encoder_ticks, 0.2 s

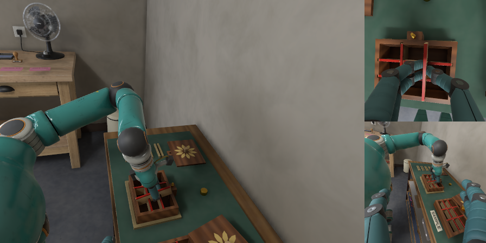R joints 29 68 77 144 -40 76 -100, 243 -207 1121, 36 88 -29, 92 -28 28, 126, tips 0 -75 146, 12 74 147, -12 74 147. L joints 129 51 -73 119 -91 99 5, 460 55 928, 32 11 -94, 2 -99 -12, 0, tips 0 8 145, 12 -9 146, -12 -8 146. Torso joints 346. Base. Camera 311 -433 1481, 34 80 -50, 94 -33 11
2381,2825,2921,3684,1598,2911,909,126,0,-75,146,12,74,147,-12,74,147,3515,2628,1217,3397,1015,3176,2106,0,0,8,145,12,-9,146,-12,-8,146,346,0,0,2048

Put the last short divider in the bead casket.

2381,2825,2921,3684,1598,2911,908,126,0,-75,146,12,74,147,-12,74,147,3506,2627,1212,3400,1005,3170,2108,0,0,-7,137,12,4,140,-12,5,139,346,0,0,2048
